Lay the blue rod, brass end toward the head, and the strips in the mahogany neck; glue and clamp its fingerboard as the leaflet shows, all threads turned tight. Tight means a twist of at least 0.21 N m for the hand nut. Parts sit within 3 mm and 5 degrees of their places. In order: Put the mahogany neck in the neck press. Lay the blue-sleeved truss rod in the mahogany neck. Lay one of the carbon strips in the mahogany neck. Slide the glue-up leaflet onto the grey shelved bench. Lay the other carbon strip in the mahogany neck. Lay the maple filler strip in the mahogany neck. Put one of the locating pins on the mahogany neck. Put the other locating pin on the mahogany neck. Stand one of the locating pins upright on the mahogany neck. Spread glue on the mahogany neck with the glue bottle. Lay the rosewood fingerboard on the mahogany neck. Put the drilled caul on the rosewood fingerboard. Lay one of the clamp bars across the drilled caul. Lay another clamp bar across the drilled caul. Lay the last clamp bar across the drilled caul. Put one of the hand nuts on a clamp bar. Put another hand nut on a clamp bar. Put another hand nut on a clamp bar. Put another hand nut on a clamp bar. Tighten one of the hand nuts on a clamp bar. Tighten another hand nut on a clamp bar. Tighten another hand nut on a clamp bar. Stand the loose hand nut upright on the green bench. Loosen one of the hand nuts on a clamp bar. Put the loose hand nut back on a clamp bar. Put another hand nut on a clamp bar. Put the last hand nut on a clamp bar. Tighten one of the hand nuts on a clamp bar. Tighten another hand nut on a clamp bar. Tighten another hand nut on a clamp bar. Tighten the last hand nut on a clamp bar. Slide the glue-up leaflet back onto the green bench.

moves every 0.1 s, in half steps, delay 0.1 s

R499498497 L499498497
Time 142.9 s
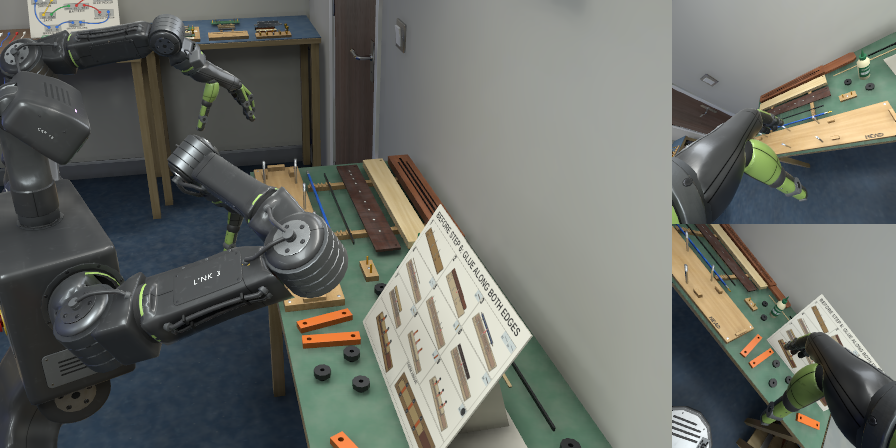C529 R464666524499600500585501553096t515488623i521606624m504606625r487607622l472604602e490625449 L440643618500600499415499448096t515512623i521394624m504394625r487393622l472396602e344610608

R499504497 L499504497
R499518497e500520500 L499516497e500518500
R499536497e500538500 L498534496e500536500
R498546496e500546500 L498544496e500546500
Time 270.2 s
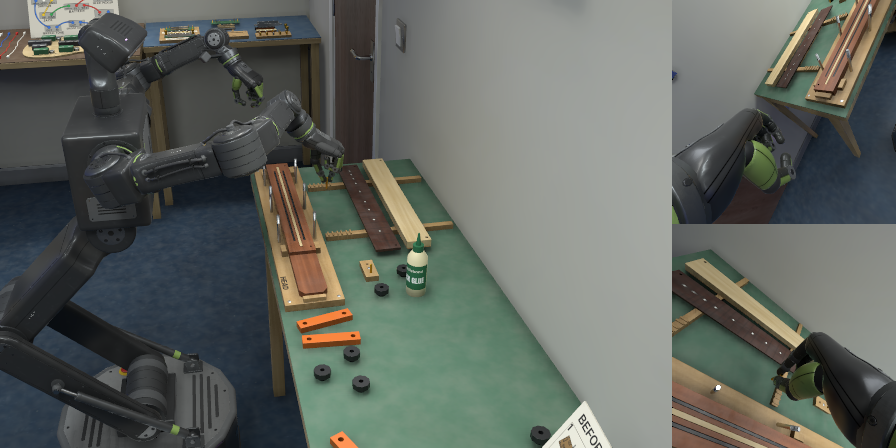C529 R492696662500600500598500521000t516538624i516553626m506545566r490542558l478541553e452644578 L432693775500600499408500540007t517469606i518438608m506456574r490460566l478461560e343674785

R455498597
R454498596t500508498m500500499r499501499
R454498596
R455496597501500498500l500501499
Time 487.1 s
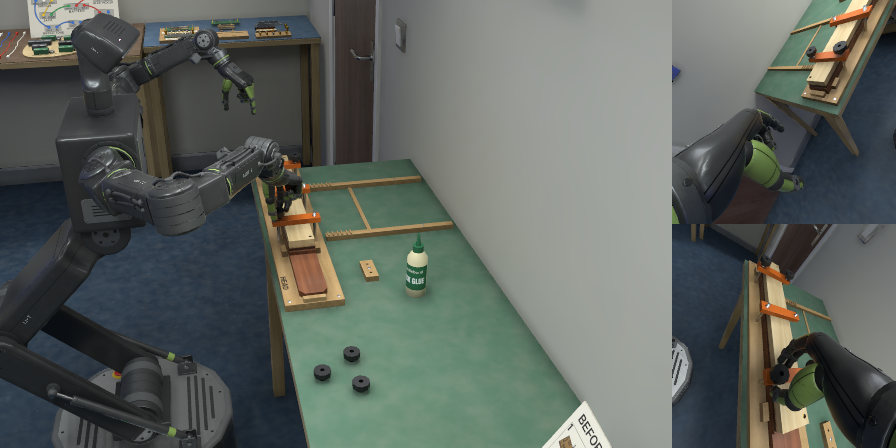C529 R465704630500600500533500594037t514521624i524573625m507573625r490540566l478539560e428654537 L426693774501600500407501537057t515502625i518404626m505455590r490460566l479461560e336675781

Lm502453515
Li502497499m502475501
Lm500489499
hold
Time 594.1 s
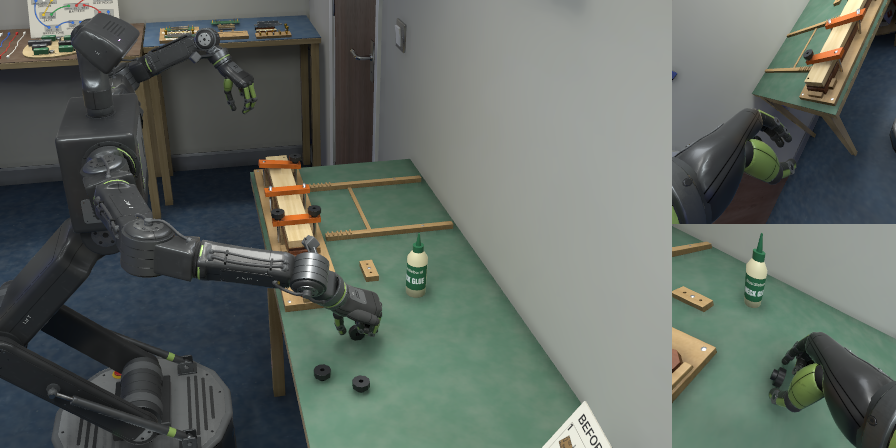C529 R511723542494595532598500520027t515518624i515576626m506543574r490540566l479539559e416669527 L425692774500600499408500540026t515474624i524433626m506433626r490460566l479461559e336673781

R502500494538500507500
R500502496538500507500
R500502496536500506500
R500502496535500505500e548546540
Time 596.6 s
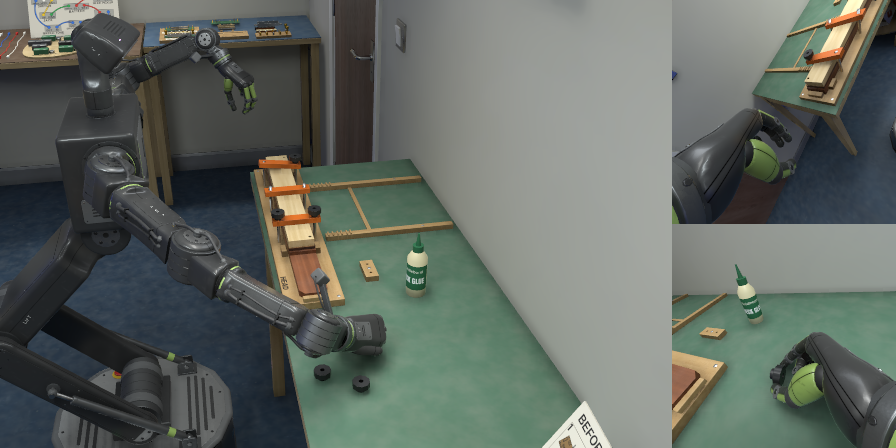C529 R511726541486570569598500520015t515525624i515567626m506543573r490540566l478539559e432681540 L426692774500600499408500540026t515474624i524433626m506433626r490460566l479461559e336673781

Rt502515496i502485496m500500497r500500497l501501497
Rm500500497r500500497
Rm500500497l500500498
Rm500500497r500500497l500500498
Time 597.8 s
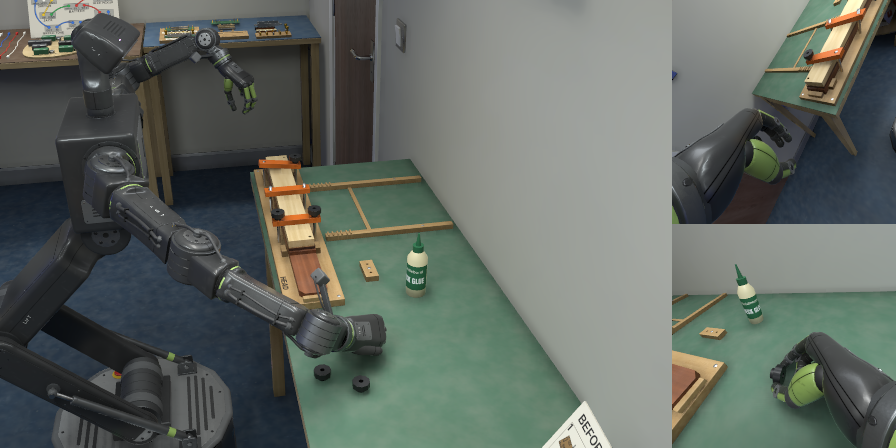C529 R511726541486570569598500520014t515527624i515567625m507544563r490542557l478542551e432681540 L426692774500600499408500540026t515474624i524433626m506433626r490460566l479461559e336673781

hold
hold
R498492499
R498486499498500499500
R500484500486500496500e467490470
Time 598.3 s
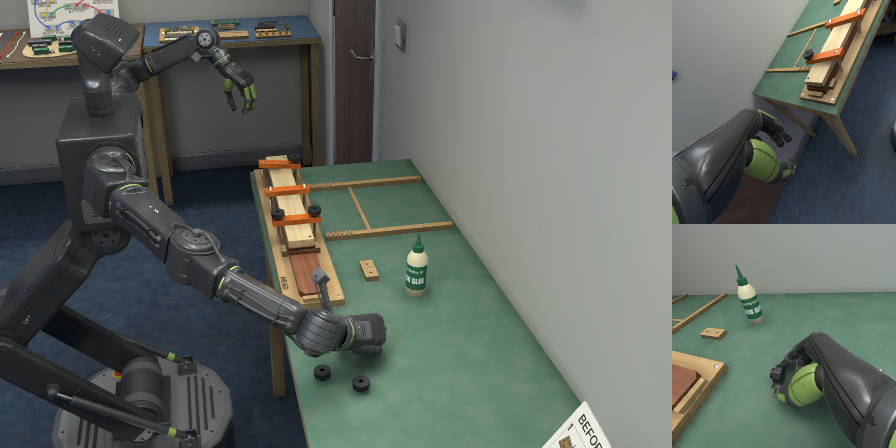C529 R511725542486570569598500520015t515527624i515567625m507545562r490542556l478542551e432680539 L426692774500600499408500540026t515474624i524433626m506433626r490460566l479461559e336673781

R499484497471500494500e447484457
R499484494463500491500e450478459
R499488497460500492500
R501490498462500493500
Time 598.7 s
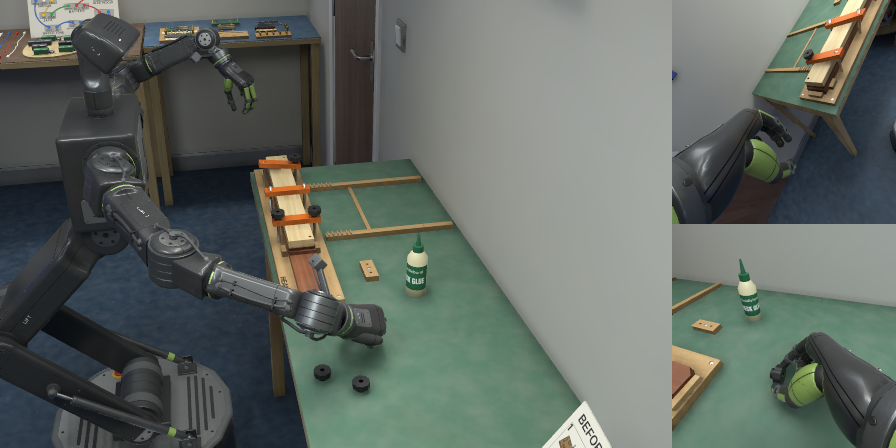C529 R511723540489582556598499521015t516527624i515567625m507545562r489542556l478542551e423677532 L426692774500600499408500540026t515474624i524433626m506433626r490460566l479461559e336673781

R499492497462500493500
R499494497462500493500
R498494499463500491500
R498494499465500492500
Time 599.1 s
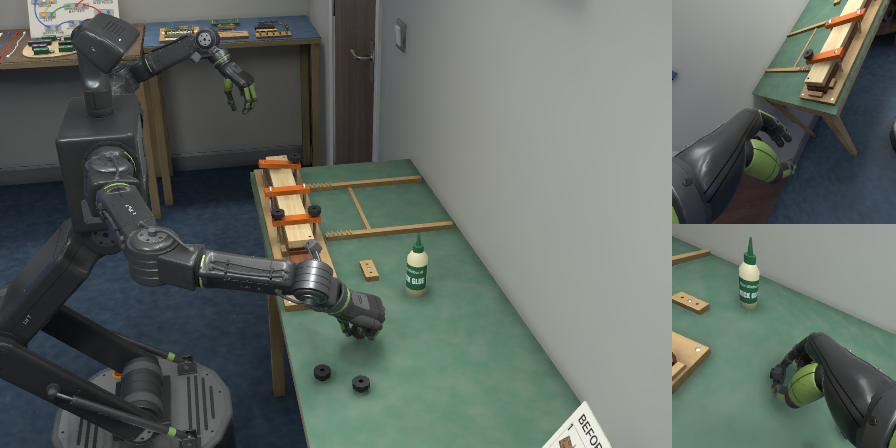C529 R512722539494595530598500521015t516527624i515567625m507545562r489542556l478542551e417673527 L426692774500600499408500540026t515474624i524433626m506433626r490460566l479461559e336673781

R499496497464500494500
R501496498462500493500
R500498500462500493500
R500498500462500493500
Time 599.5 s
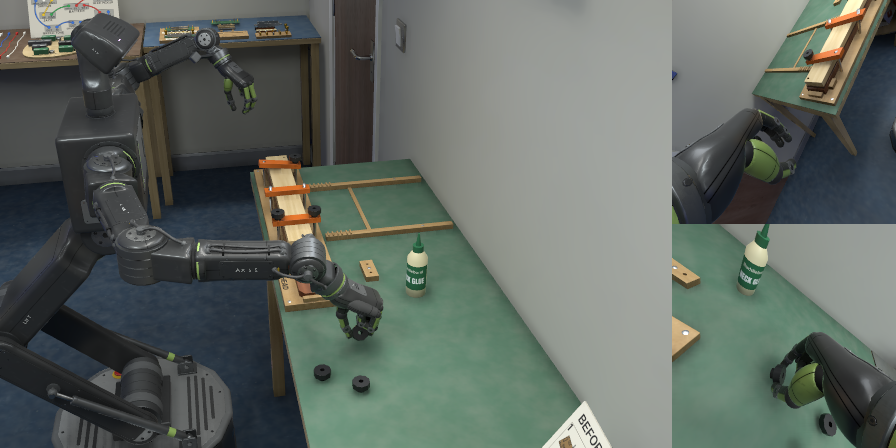C529 R512722537500600503598500520015t516527624i515567625m507545562r489542556l478542551e413671525 L426692774500600499408500540026t515474624i524433626m506433626r490460566l479461559e336673781

R499500497462500493500
R499502497462500493500
R499502497464500494500
R499502497464500494500
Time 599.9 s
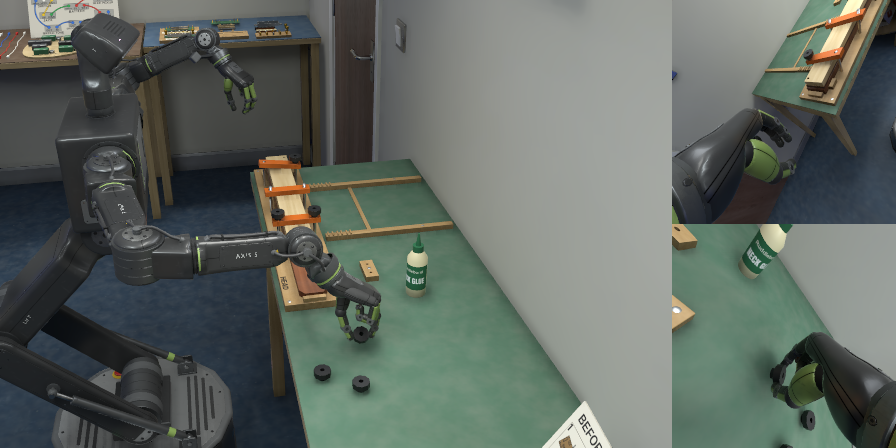C529 R512722536506597475598500520015t516527624i515567625m507545562r489542556l478542551e412671525 L426692774500600499408500540026t515474624i524433626m506433626r490460566l479461559e336673781

R498502499462500493500
R500504500462500493500
R501506498462500493500
R499508497462500493500
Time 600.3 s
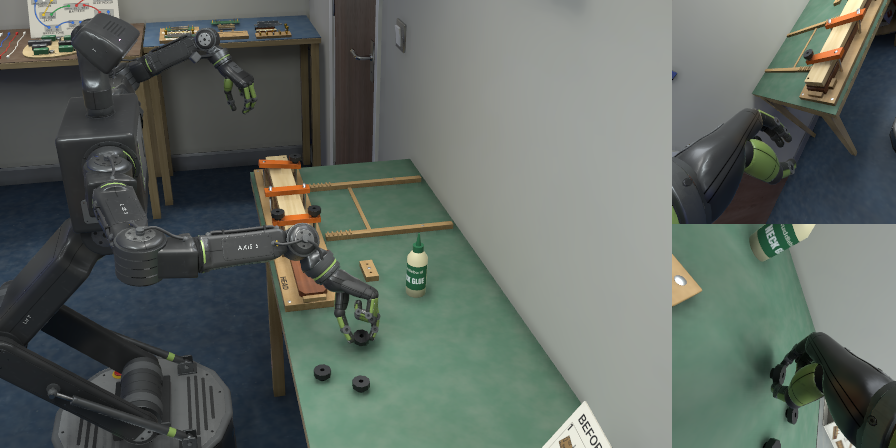C529 R512723534511586450598500520015t516527624i515567625m507545562r489542556l478542551e413672525 L426692774500600499408500540026t515474624i524433626m506433626r490460566l479461559e336673781

R499508497465500495500
R501504498479500496500
hold
hold
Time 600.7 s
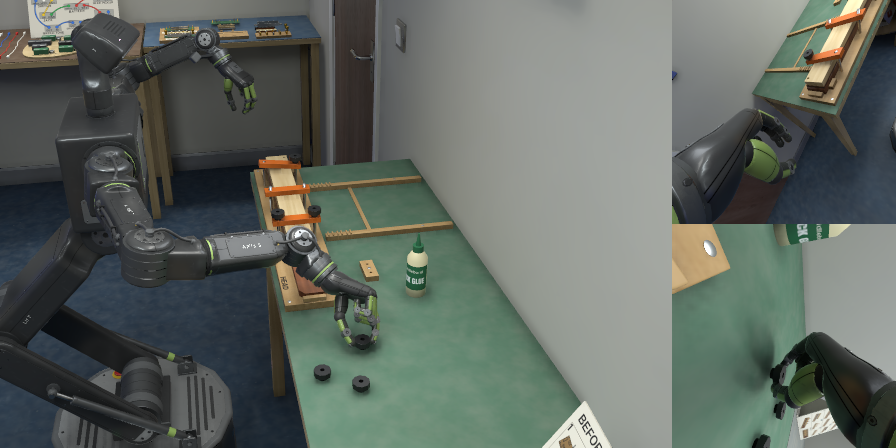C529 R513724533514571431598500520015t516527624i515567625m507545562r489542556l478542551e415673526 L426692774500600499408500540026t515474624i524433626m506433626r490460566l479461559e336673781

hold
hold
R498506499
R498512499
R498512499
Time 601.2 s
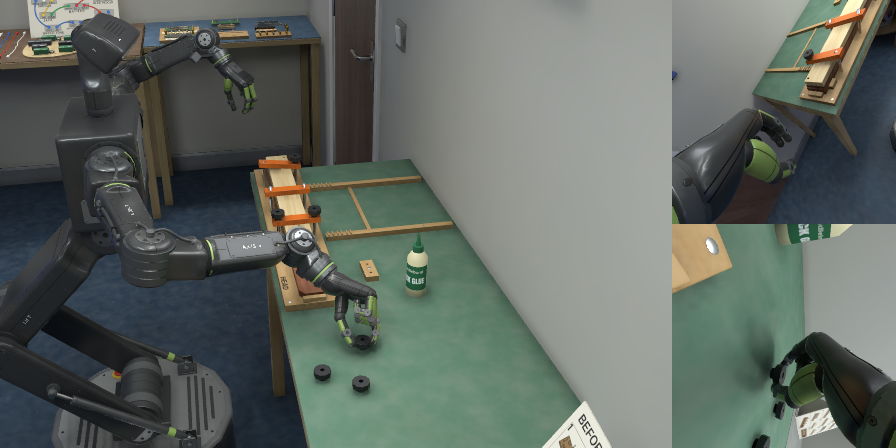C529 R513724533514571431598500520015t516527624i515567625m507545562r489542556l478542551e415674526 L426692774500600499408500540026t515474624i524433626m506433626r490460566l479461559e336673781

R499506502
R499502502
hold
hold
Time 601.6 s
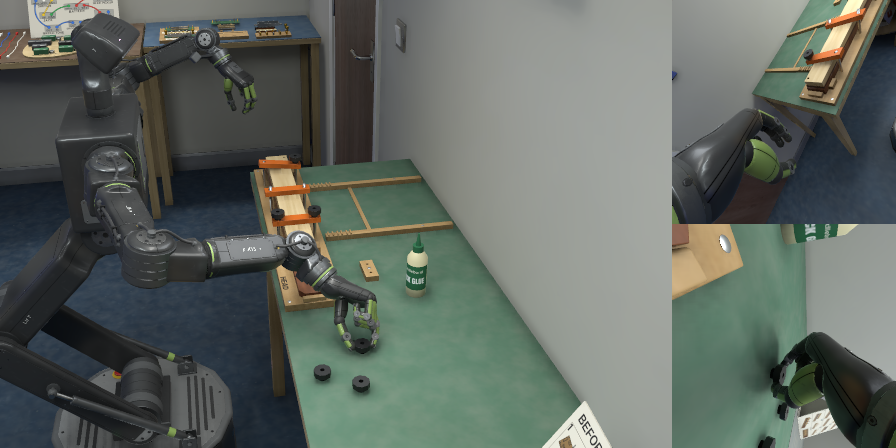C529 R512726533514571431598500520015t516527624i515567625m507545562r489542556l478542551e415674527 L426692774500600499408500540026t515474624i524433626m506433626r490460566l479461559e336673781

Rt500507498i501492498 L500486500
Rt501500500i500499500 L504474493500506500500t500506501i500494500m500494500
Rt500498500i500502500 L519474470500526500500
R501498498t500496500i500504500 L539480442501550498500t500505500
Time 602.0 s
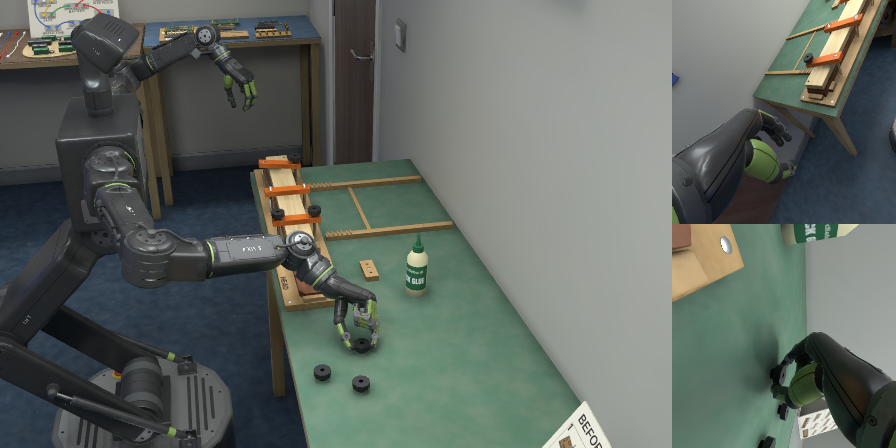C529 R512726533514571431598500520016t516525624i515568626m507545562r489542556l478542551e415674527 L426689773500600499410501543032t514477625i524430626m506430626r490460566l479461559e338672781

R501490498t500493500i500508500m500499503r500499502l500499501e503490499 L561490415503574499500
R501480498502500501500m500499506r500499504l500500503 L571496398502588501500
R501476498511500502500t500497500i500504500l500499504 L574498393500594500500e631436491
R499480497519500503500m500500506r500499506 L572500397498594499500e641444475
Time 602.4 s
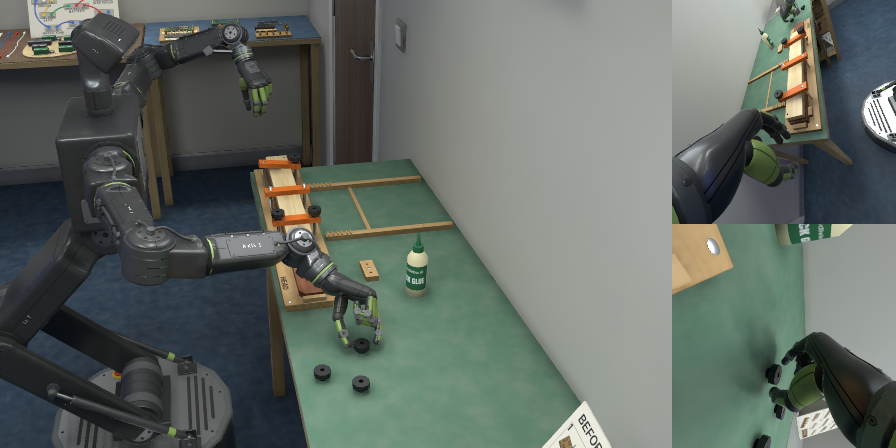C529 R513724533514572432598500520026t515519624i515576626m507544567r490541559l478541553e415672527 L440687754500600500448500585038t514480624i524427626m506427626r490460566l479461559e356662783

R500480493527502505500m500500506l501498504 L567498401498594499500e650452457
R498482492532502506500i500499500r500499505 L566498402500596500500
R499482494535500505500m500500503r500500502l501499503 L565498404501596498500
R499482494535500508500r500500502 L563500407498596499500
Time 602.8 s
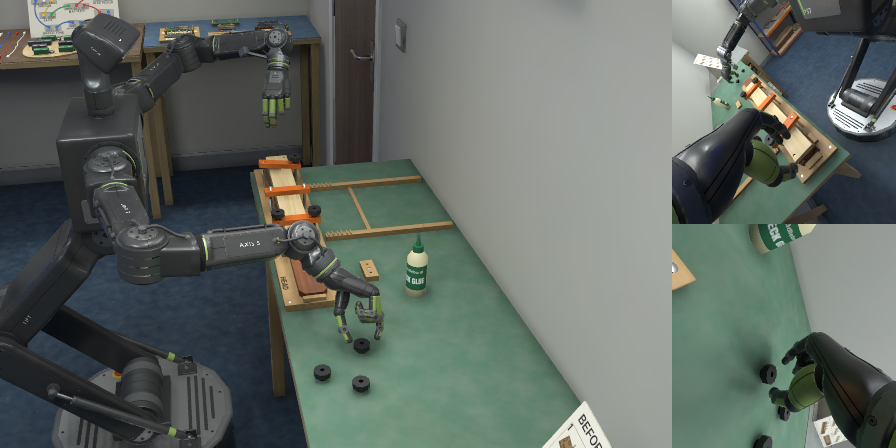C529 R513721533510585449598500519026t515519624i515575626m507544573r490540565l478539558e413671525 L455687733500600500516500599038t514480624i524427626m506427626r490460566l479461559e388651775

R499480494535500508500 L559502410498596499500e639492382
R499480494535500505500l500500501 L556512415500590500500e621494368
R497482493535500505500 L538536439501564498500
R499482494536500506500 L519560467501536498500
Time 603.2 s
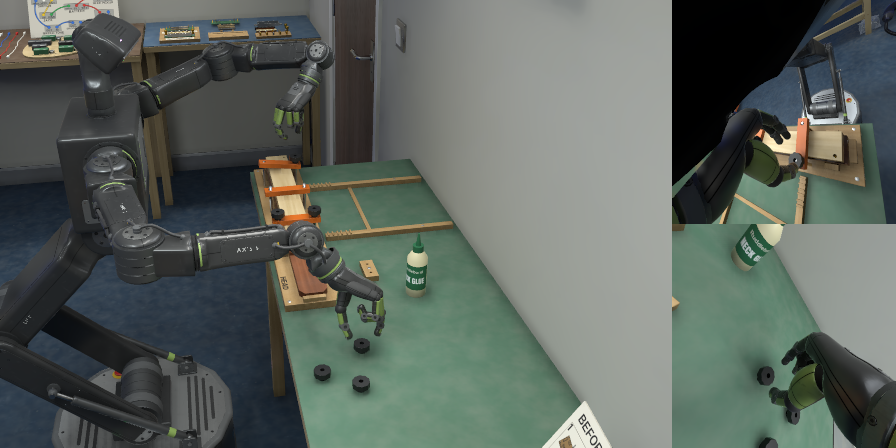C529 R513718532505596473598500520026t515519624i515575626m507544574r490540566l478539559e412670525 L468689714499600498575502567038t514480624i524427626m506427626r490460566l479461559e417650751

R498482499533500507500 L504556493
R499484502528500504500 L499538502
R498490499521500504500 L498518503
R498492499513500501500
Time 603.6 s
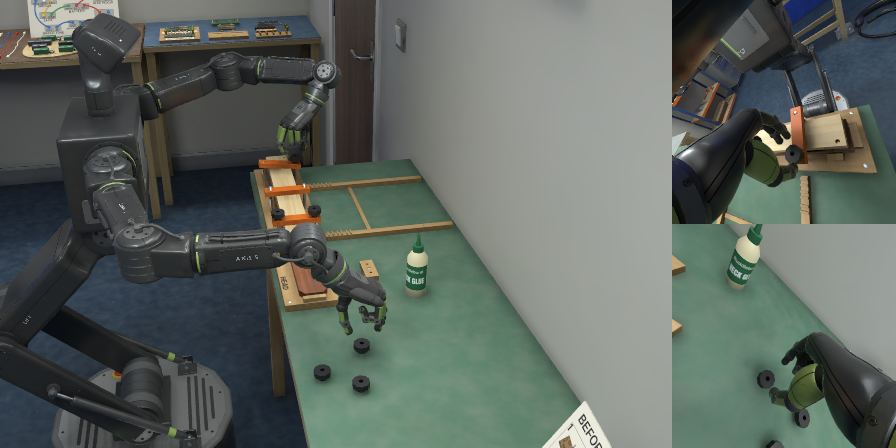C529 R513715532501600496598500520026t515519624i515575626m507544574r490540566l478539560e413670525 L470700712500600499581501559038t514480624i524427626m506427626r490460566l479461559e422655745

hold
R497498501502500501500
hold
hold
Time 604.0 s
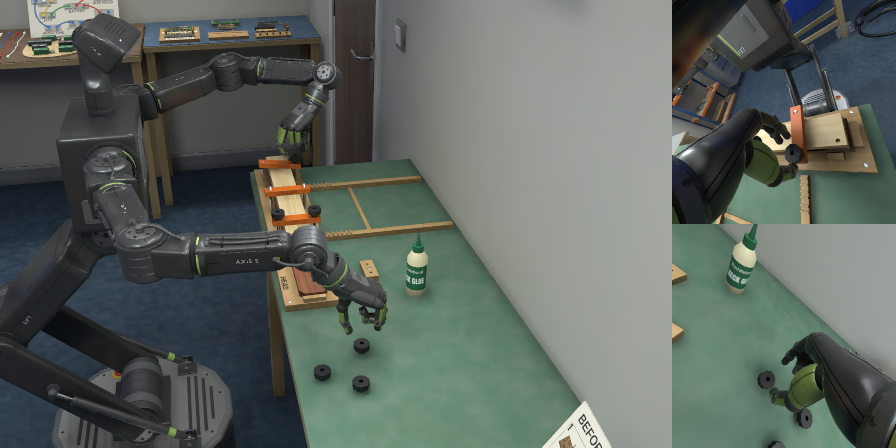C529 R513715532500600500598500520026t515519624i515575626m507544574r490540566l478539560e414670526 L470700712500600499581501559038t514480624i524427626m506427626r490460566l479461559e422656745

hold
R497496501
L496498502
L495498504
R496496502
hold
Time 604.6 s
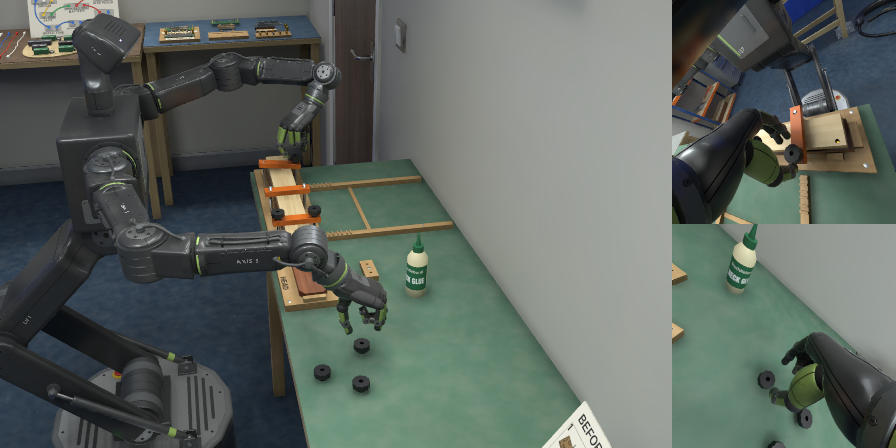C529 R513715532500600500598500520026t515519624i515575626m507544574r490540566l478539560e414670526 L470700712500600499581501559038t514480624i524427626m506427626r490460566l479461559e422656746

hold
R497496501 L497498501500502500500
L497504501t501499500
L499512502
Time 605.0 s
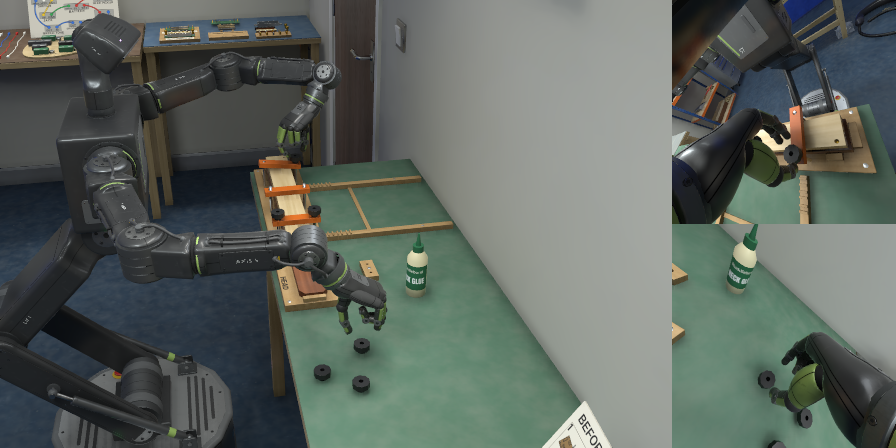C529 R513715532500600500598500520026t515519624i515575626m507544574r490540566l478539560e414670526 L470700712500600499581501559038t514480624i524427626m506427626r490460566l479461559e422656746

L498518503
L496520502
L497516501t500490500i500511500m500511500
Lt500488500i500513500m500513500
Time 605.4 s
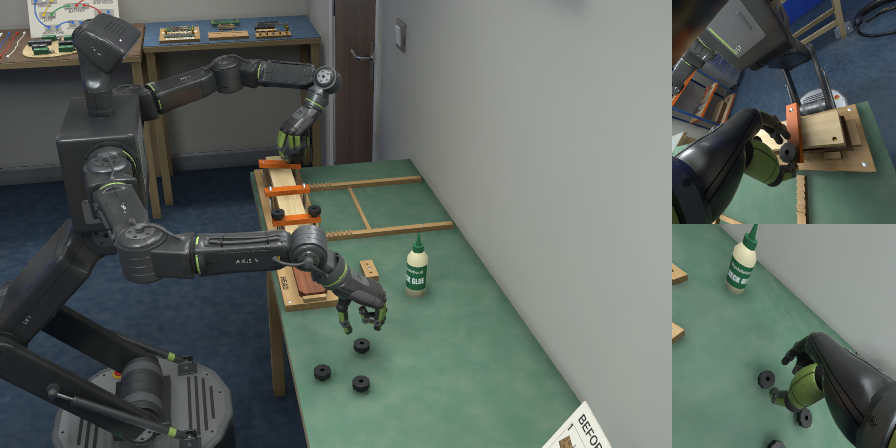C529 R513715532500600500598500520026t515519624i515575626m507544574r490540566l478539560e414670526 L470704712500600499581501559037t515479624i524427626m506427626r490460566l479461559e422658746

Lt500492500i500512499m500512499
Lt500494498i499501499m500501498
Lt502482494i498504497m500505495r500500497l500500498
Lt503471489i498510496m500510494
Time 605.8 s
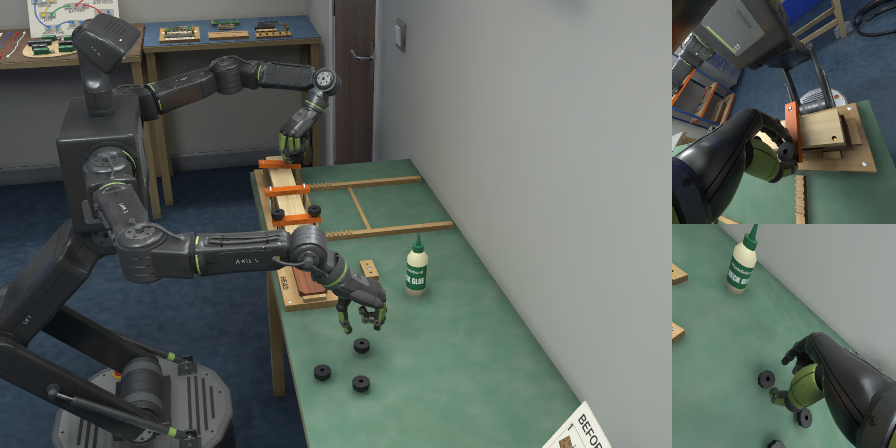C529 R513715532500600500598500520026t515519624i515575626m507544574r490540566l478539560e414670526 L470705712500600499581501559026t515476625i525435626m506435626r490460566l479461559e422658746

L497498501500492500500t503472490i498512496r500500497l500500497
L496496500500478500500t502471490i498515496m499514495r500500497e489494514
L496496500498466499500l501500498
L496496500498460499500i498514496r500500497l501499498
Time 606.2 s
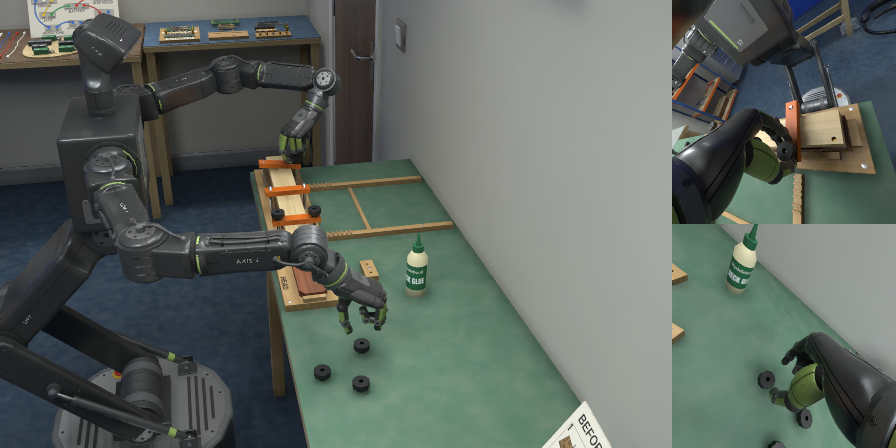C529 R513715532500600500598500520026t515519624i515575626m507544574r490540566l478539560e414670526 L470705712500600499576500565024t515473624i524435625m506434625r490460562l479461556e421658748

L497498498498456499500t505471489m500515494r500500497l500499498
L499498497498452499500e471496534
L499496497498444499500t510471490i497511496r500499497l500500498
L498496499500436500500
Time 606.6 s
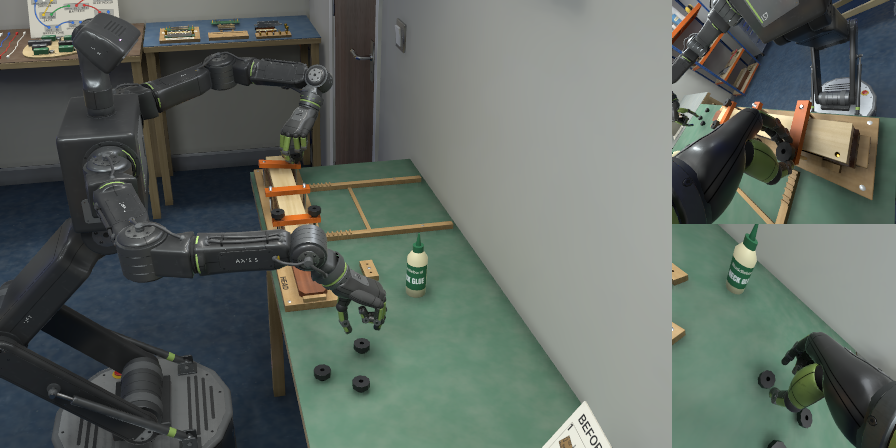C529 R513715532500600500598500520026t515519624i515575626m507544574r490540566l478539560e414670526 L470705712500600499553501585023t510473624i525437625m507433625r491460559l479460554e416658755

L498496499500424500500t513471490l500499498e447490550
L500496500499404497500
L500496500499394497500t514475492i498509497m499512495r499499499l500499499e423476555
L499498502498398499500t513478493i498508497m499511496
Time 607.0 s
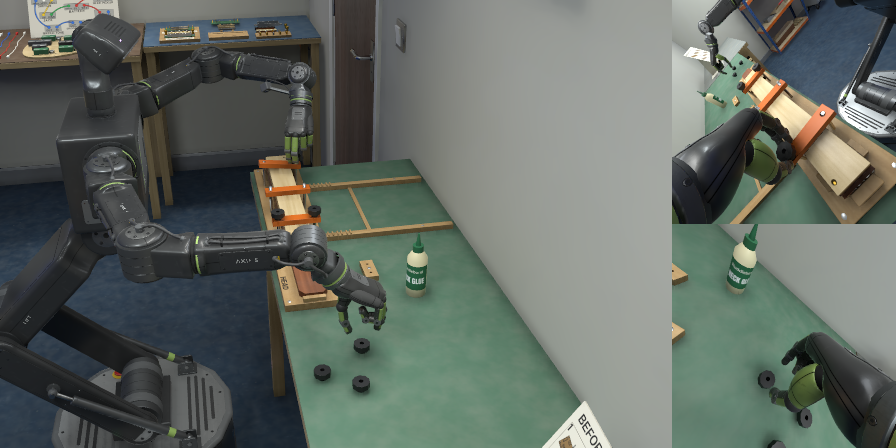C529 R513715532500600500598500520026t515519624i515575626m507544574r490540566l478539560e414670526 L470705712500600501498500600023t510473624i524437625m507434625r491459557l478459552e404656765

L497498501498406499500t510480494i498508497m499510496r499499499e445460524
L496498500498416499500t507481495m499509497r500499499
L496496500498424499500t504482495m500508497
L496496500498430499500t503480494i498511497e484444488
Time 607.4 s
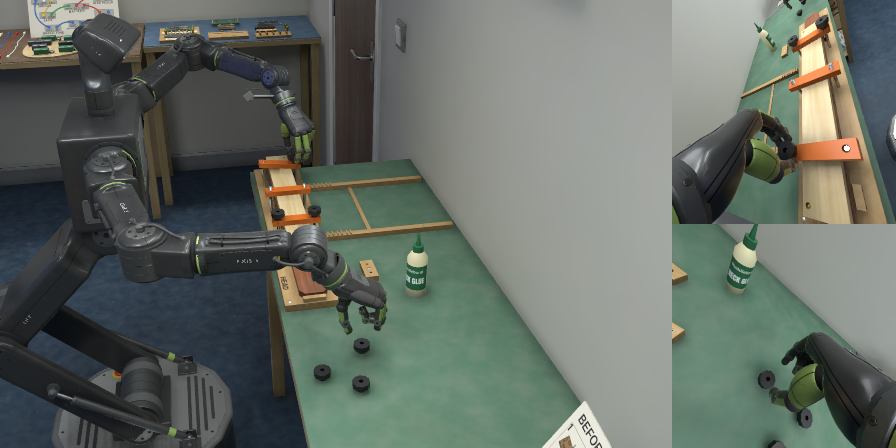C529 R513715532500600500598500520026t515519624i515575626m507544574r490540566l478539560e414670526 L470705712500600500434500575024t518473624i524434625m505435625r490458556l478458551e392648771

L496498500500430500500m500509497
L496498500500430500500t503479493m500510496e505472484
L497498498501430498500e516508493
L497498501503424499500t505479493i498512496e533526493
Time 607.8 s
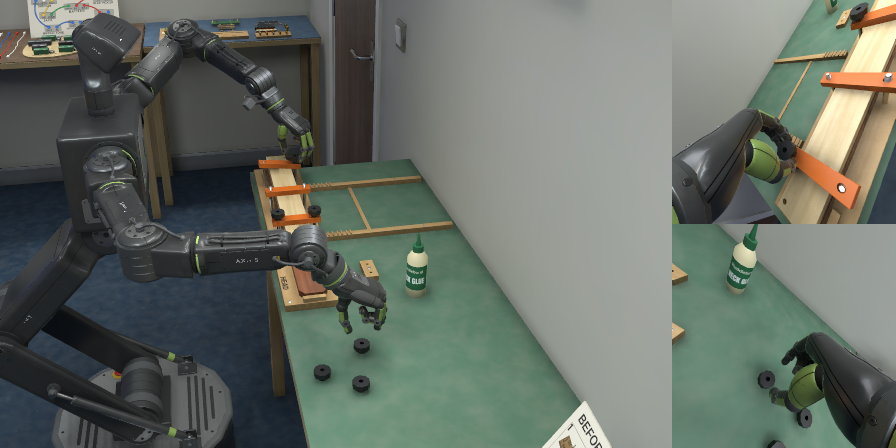C529 R513715532500600500598500520026t515519624i515575626m507544574r490540566l478539560e414670526 L470705712500600500405500532023t516472624i524434625m505434626r490457556l478458551e390638769

L497498501502408501500m500511495
L500498500500394500500
L500496500501388498500t503478493i498514496m500512495
L500496500502386501500t503477492
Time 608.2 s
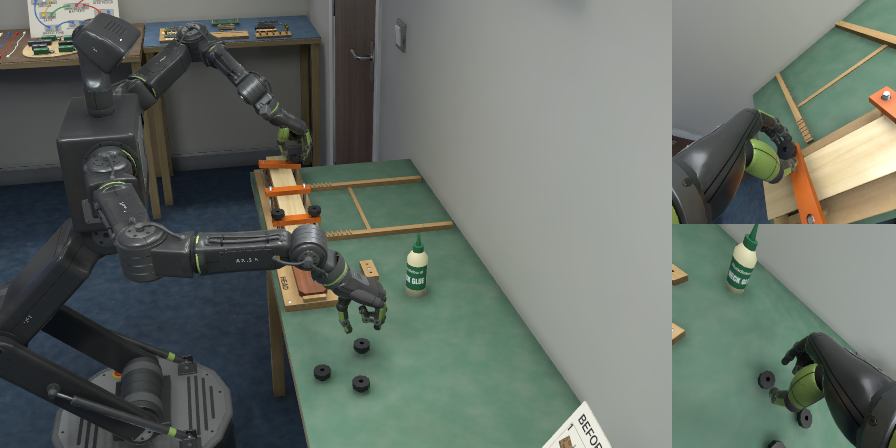C529 R513715532500600500598500520026t515519624i515575626m507544574r490540566l478539560e414670526 L470706712500600499406500467023t517472624i524434625m505434625r490457556l478458551e399639763

L499498502502384501500e574484409
L499496502502384501500t503477492i497514496e564482406
L499496502502384501500
L498498503502384501500e551508423
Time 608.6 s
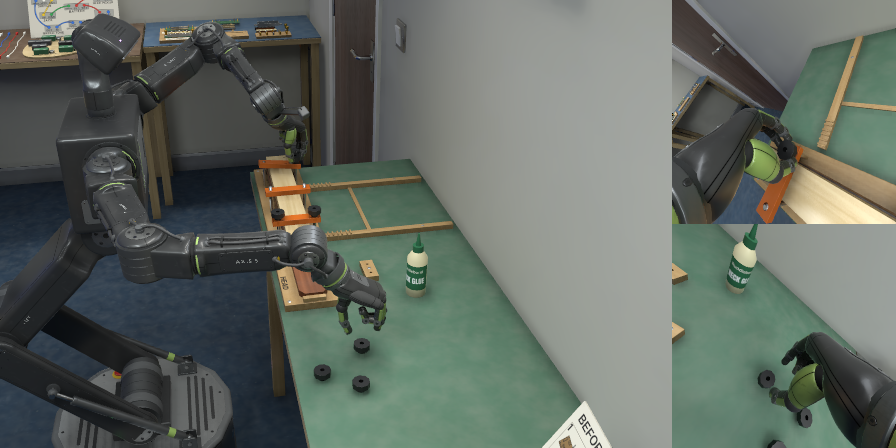C529 R513715532500600500598500520026t515519624i515575626m507544574r490540566l478539560e414670526 L470705712500600499462499407023t517472624i524434625m505434625r490457556l478458551e414635746

L498498503502384501500t502478493i498513496m501511496e543506425
L498496503502398501500t501485496i499509498m500507498
L496496502501440503500t500496499i500502499m500501499
Lt501501500i500498500m499499500
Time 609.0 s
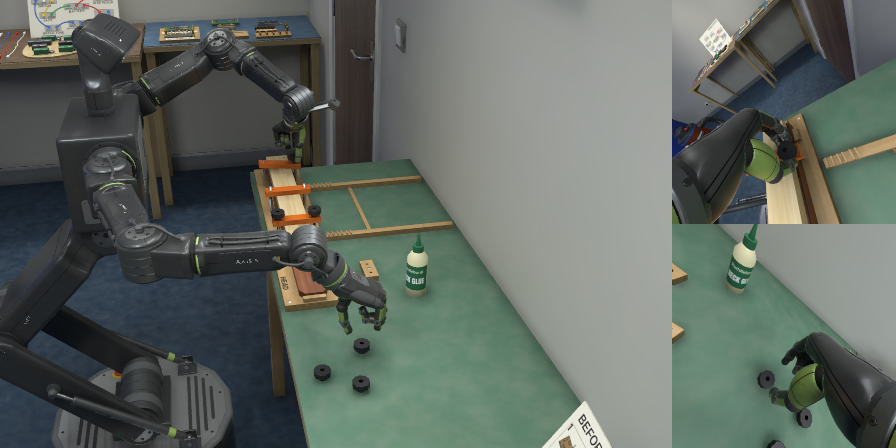C529 R513715532500600500598500520026t515519624i515575626m507544574r490540566l478539560e414670526 L470705712500600500542500409024t516473624i524434625m506434625r490457556l478458551e423637733

L496498502500498500500t501503500i500496500m500496500
Lt501505500i499493500m500494500r500500501l500500501
Lt500505500r500500503
Lt499503500i500497500m501497500r500503505l501502505
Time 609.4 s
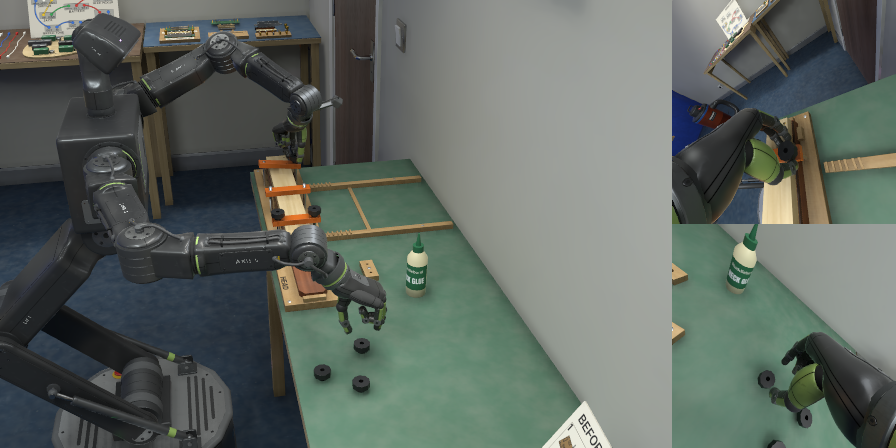C529 R513715532500600500598500520026t515519624i515575626m507544574r490540566l478539560e414670526 L470705712499600500550500413032t517477624i524430625m505430625r490457556l478458551e423638732

Lr500502506l500501503
Lt499500500r500501503l501503504
Lr500500502l501502503
Lr500500502
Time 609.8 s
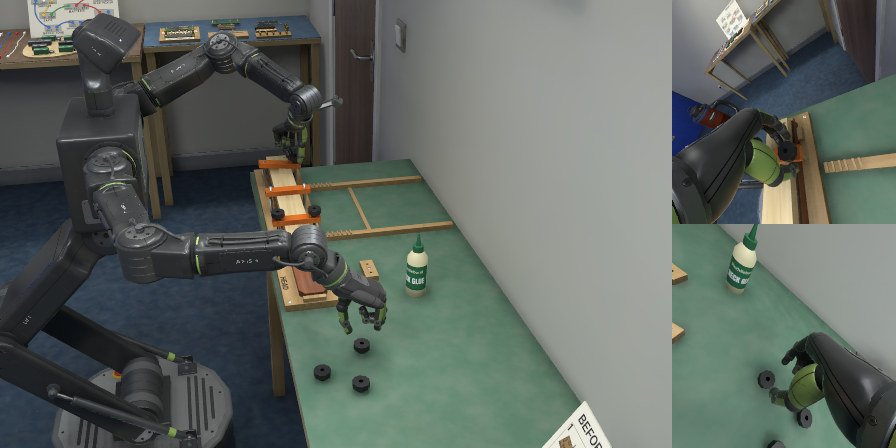C529 R513715532500600500598500520026t515519624i515575626m507544574r490540566l478539560e414670526 L470705712499600500550500413038t516480624i524427625m506428625r490460562l478460556e423638732

Ll500500502
Lr500500502
L499498502500514500500r500500502
L499498502500556500500r500500502l500499501e485480512
L496498502500594500500
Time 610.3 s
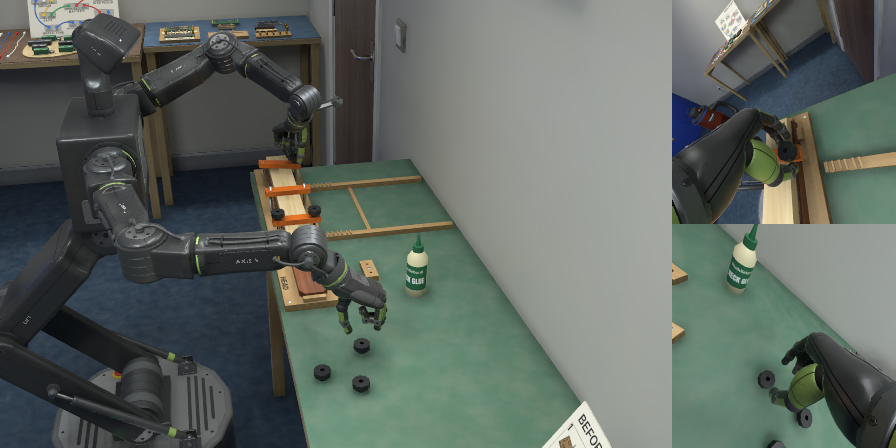C529 R513715532500600500598500520026t515519624i515575626m507544574r490540566l478539560e414670526 L470705712499600500546500411038t516480624i524427625m506428625r490460565l479462559e423638732

L496496502500608500500
L497496501500610500500e455478557
L497498501500612500500
L497498501500612500500
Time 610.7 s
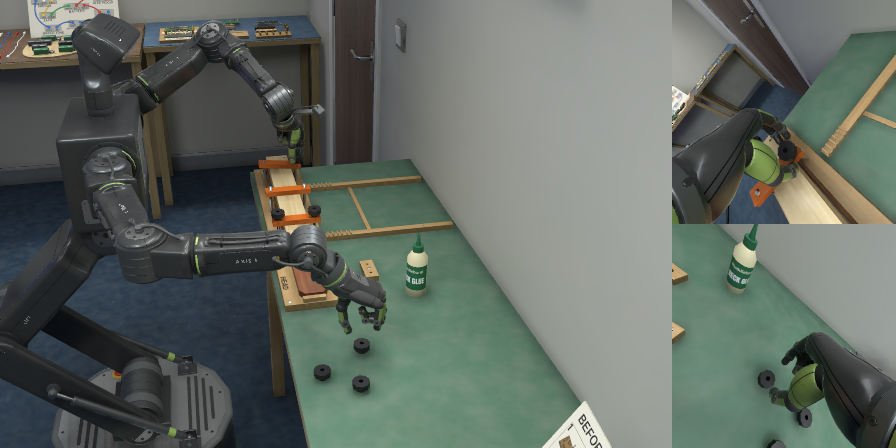C529 R513715532500600500598500520026t515519624i515575626m507544574r490540566l478539560e414670526 L470705712499600500473500404038t516480624i524427625m506428625r490460566l478461560e415632742

L497498501500610500500e436512583
L496498502500610500500
L496498502500606500500e434530574
L498498503497600501500
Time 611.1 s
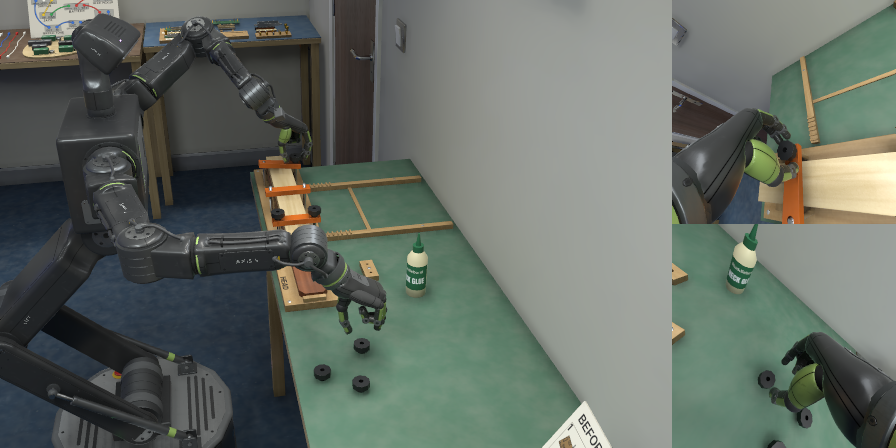C529 R513715532500600500598500520026t515519624i515575626m507544574r490540566l478539560e414670526 L470705712499600501410500456038t516480624i524427625m506428625r490460566l478461560e402635759

L499498502497590501500
L498500503498582499500
L500500504498578499500
L500498504497574501500
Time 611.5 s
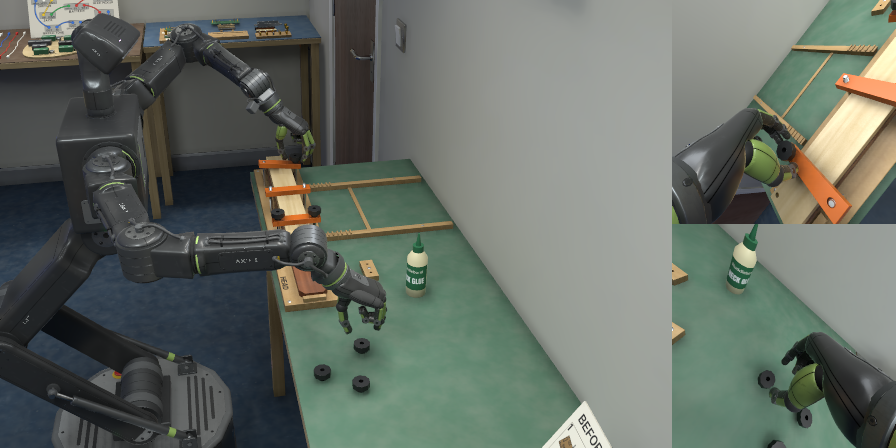C529 R513715532500600500598500520026t515519624i515575626m507544574r490540566l478539560e414670526 L469705712500600501403500524038t516480624i524427625m506428625r490460566l478461560e391643770

L500498504500572500500
L498498503500572500500
L498500503500578500500
L499500502500584500500
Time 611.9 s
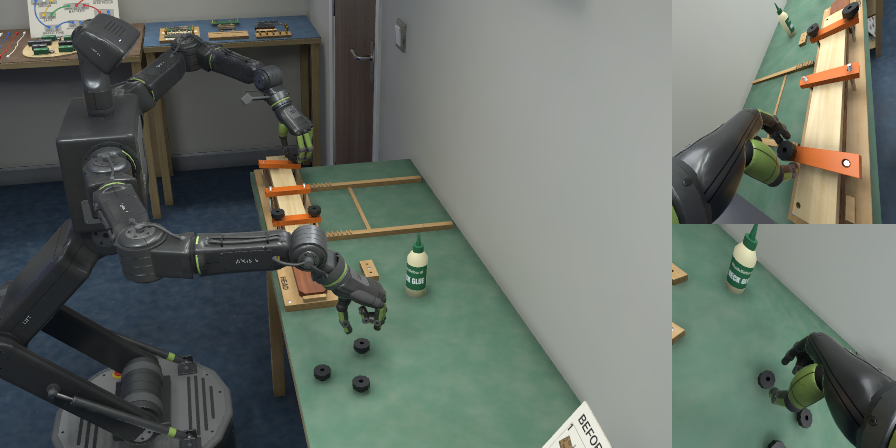C529 R513715532500600500598500520026t515519624i515575626m507544574r490540566l478539560e414670526 L470705712500600500429500571038t516480624i524427625m506428625r490460566l478461560e392651772

L499500502500592500500
L497498501500602500500e570522457
L497498501500610500500
L499498502500612500500e584512427
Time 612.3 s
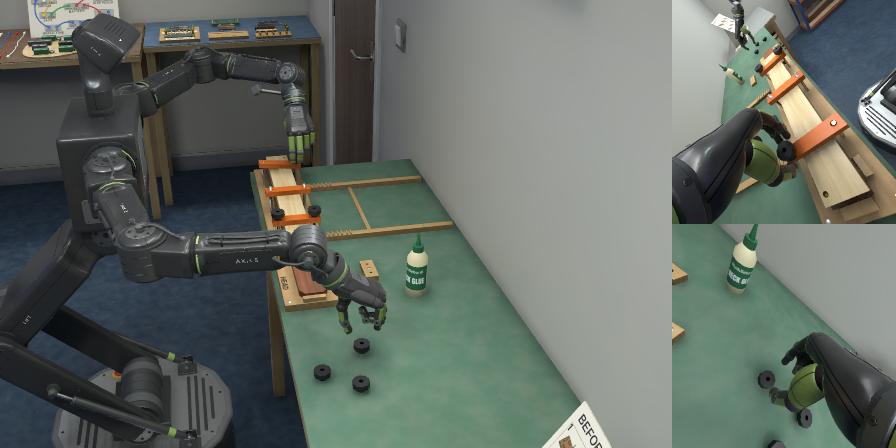C529 R513715532500600500598500520026t515519624i515575626m507544574r490540566l478539560e414670526 L470705712500600500490500599038t516480624i524427625m506428625r490460566l478461560e403658767

L499500502502612501500
L497500501502612501500e574498409
L496498502502592501500
L498496503503548499500
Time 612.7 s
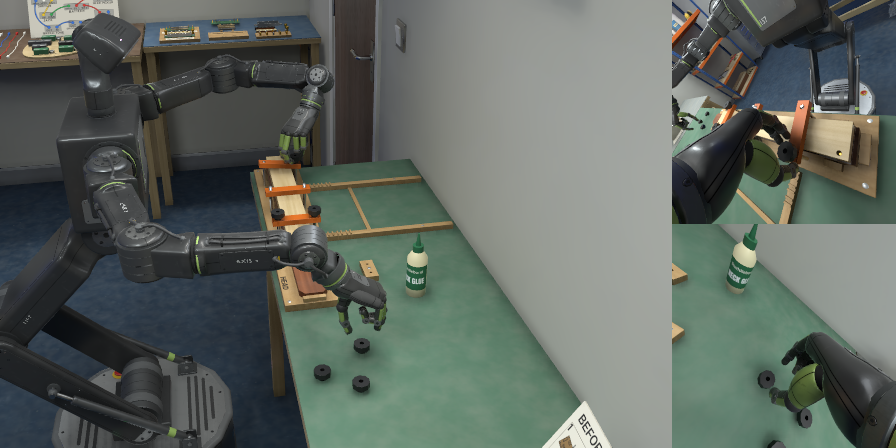C529 R513715532500600500598500520026t515519624i515575626m507544574r490540566l478539560e414670526 L470705712500600498567501574038t516480624i524427625m506428625r490460566l478461560e419660751

L498498503503514499500
hold
hold
hold
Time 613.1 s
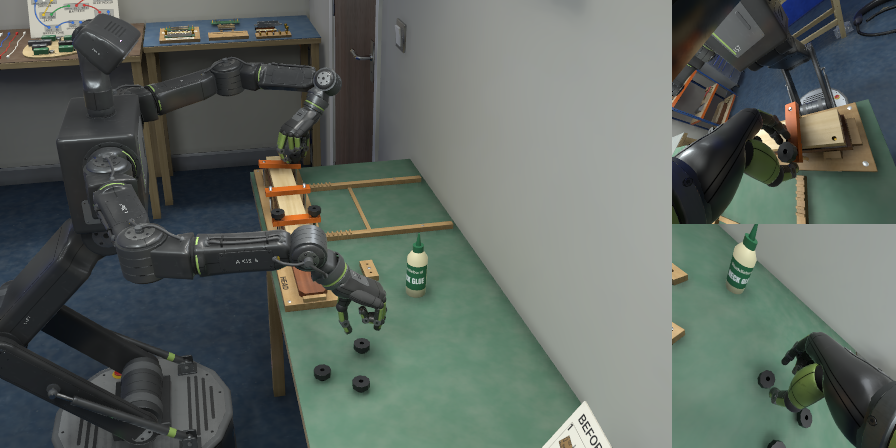C529 R513715532500600500598500520026t515519624i515575626m507544574r490540566l478539560e414670526 L470705712500600498581501558038t516480624i524427625m506428625r490460566l478461560e423660746

hold
Lt499489500i500511500m500511500
L499500502t499488500i500512500m500512500
L499500502501498498500t500494500i500506500m500505500
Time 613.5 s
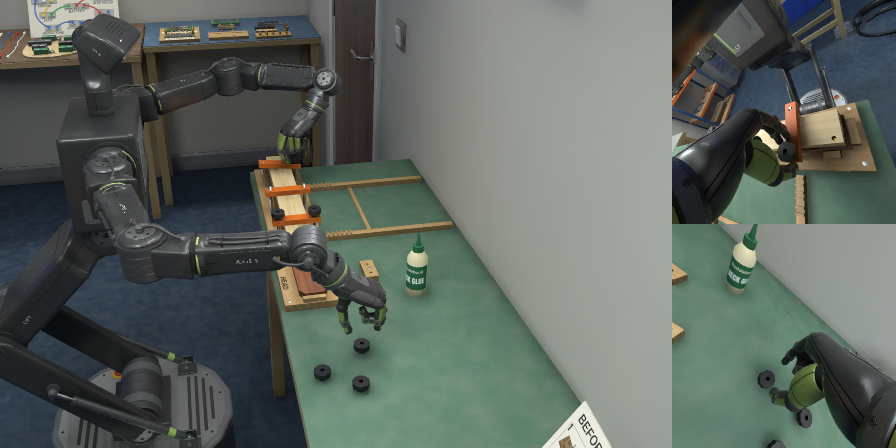C529 R513715532500600500598500520026t515519624i515575626m507544574r490540566l478539560e414670526 L470705712500600499581501558033t515477624i524429626m506430625r490460566l478461560e423660746

Lt501493498i499500499m500501498r500500499l500500499
Lt502481493i498505497m500506495r500500497l501500497
Lt503471489i498511496m499512494
Lt503473490i498512496r500500497l501499497
